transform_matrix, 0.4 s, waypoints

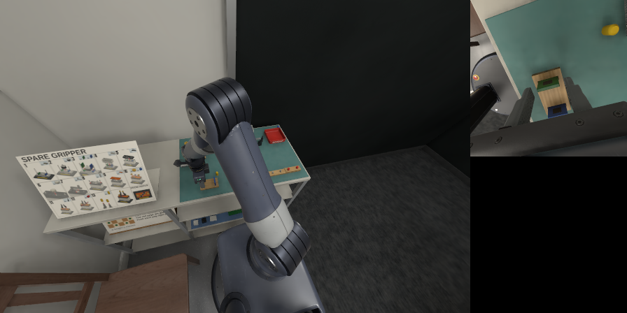R 420 215 56, 0 0 -100, 100 -1 0, 50. Base. Head -13 52. Camera 14 152 732, 60 -15 -79, -23 -97 1
matrix: 0.007 1.000 -0.002 0.420 1.000 -0.007 -0.001 0.215 -0.001 -0.002 -1.000 0.056; gripper: 0.050
base: 0.000 0.000 0.000
head: -0.230 0.906

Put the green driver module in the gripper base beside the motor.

matrix: 0.006 1.000 -0.005 0.420 1.000 -0.006 -0.003 0.215 -0.003 -0.005 -1.000 0.041
